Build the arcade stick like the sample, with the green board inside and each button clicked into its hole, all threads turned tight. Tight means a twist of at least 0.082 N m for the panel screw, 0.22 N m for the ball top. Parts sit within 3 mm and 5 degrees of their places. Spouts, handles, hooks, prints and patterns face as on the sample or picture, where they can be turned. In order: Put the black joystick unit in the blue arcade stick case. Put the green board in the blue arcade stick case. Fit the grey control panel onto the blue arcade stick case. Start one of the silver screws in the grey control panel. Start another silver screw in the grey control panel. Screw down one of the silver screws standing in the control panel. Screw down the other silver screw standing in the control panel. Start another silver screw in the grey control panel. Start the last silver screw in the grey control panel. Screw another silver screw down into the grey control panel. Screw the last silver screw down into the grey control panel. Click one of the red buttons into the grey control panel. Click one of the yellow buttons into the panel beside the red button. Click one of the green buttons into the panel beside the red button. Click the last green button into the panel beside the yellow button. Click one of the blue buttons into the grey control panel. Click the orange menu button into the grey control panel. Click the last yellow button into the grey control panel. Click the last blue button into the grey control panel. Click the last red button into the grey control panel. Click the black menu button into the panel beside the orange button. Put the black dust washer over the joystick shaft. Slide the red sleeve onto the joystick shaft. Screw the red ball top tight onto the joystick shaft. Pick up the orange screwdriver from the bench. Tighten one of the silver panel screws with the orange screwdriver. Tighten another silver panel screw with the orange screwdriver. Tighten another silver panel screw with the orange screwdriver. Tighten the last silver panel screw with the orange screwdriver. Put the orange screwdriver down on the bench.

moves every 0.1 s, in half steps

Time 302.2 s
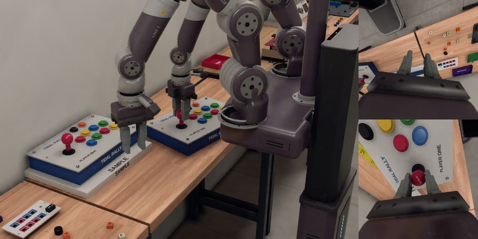C526 R500695658500600500555500417036e532578651 L468661539499600500413499451032e510548550

R503500500500612500500
R503500500501612502500
R503502500501612502500
R503502500500612500500
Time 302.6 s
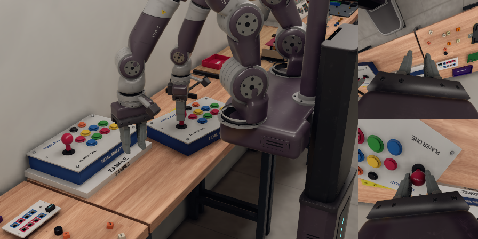C526 R500695658500600501478501402036e532578651 L468660539499600500413499451032e510548550

R503502500500614500500
R503500500500616500500e507506500 Le500498500
R503500500500616500500
R503500500500616500500
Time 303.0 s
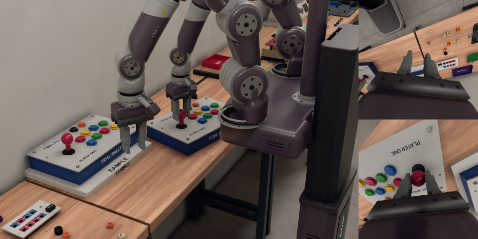C526 R500695658501600500414501449037e533578651 L468661539499600500413499451032e510548550

R503500500500616500500
R503500500500616503500
R503500500500614503500
R503500500500616500500
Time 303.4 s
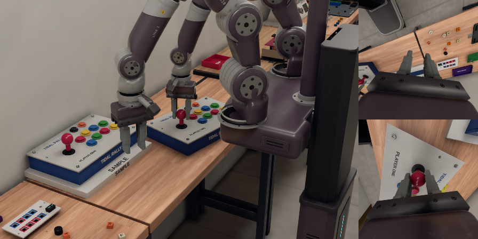C526 R500695658500600500404500528036e533578651 L468661539499600500413499451032e510548550

R503500500500616500500
R503500500500616500500
R503500500500616500500
R503500500500616500500
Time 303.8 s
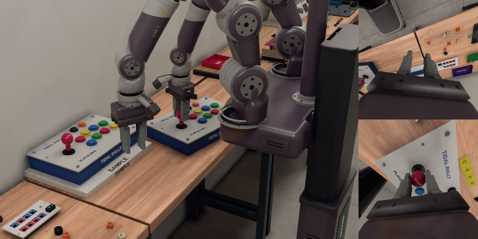C526 R499695658500600499454501589037e533579651 L468661539499600500413499451032e510548550

R503500500501610502500
R503500500500570500500
R503498500500528500500
hold
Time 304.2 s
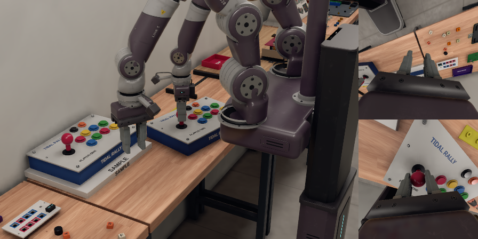C526 R500695658500600500493500600036e532578651 L468661540499600500413499451032e510548550

hold
R503498500500504500514
hold
hold
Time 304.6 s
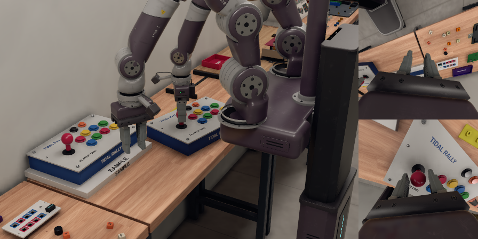C526 R500695658500600500494500600050e532578651 L468660539499600500413499451032e510548550

hold
R503496500
R503482500
R503462500
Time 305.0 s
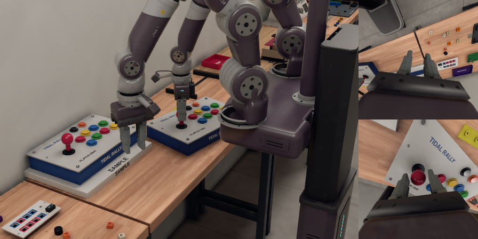C526 R500693658500600500495500600050e533577651 L468661540499600500413499451032e510548550

R503448500
R504438502500496500500
R510424510500490500500
R520416525500486500500
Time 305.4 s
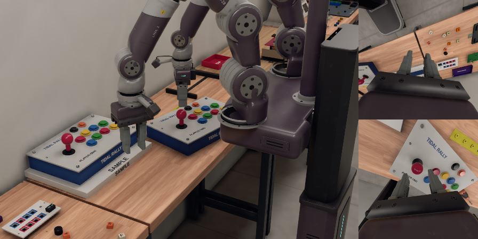C526 R501679659499600500490500600050e540568650 L468661539499600500413499451032e510548550

R545436549500484500500
R568468569499484498500
R578502579500482497500
R580524583502482499500
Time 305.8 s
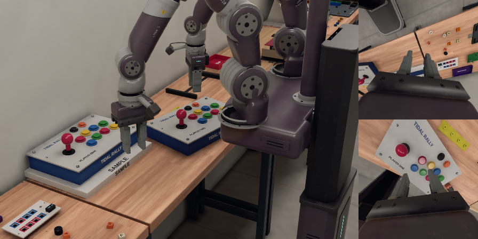C526 R514674674499600499478500598050e550562655 L468660539499600500413499451032e510548550

R579536581502482499500
R579540581502484499500
R579542581502484499500
R579540581502482499500
